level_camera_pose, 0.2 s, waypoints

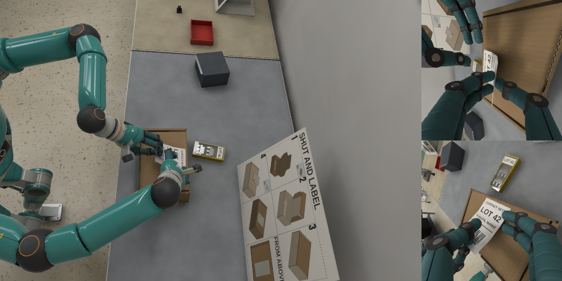R 21 908 468, 12 71 69, 46 58 -67, 31, tips 0 -25 146, 12 23 146, -12 23 147. L -43 910 511, 71 71 6, -70 71 -6, 0, tips 0 12 144, 12 -3 146, -12 -4 146. Base. Camera 1045, 11 85 52, 99 -13 0
R505727367512571569546558433031t500500500i500500500m500500500 L489728378571571506430571494000t500500500i500500500m500500500 B500500500

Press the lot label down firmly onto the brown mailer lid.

R505728376512571569546558433030t500500499 L487731378570571506430571494000t500498500i500502499m500501500
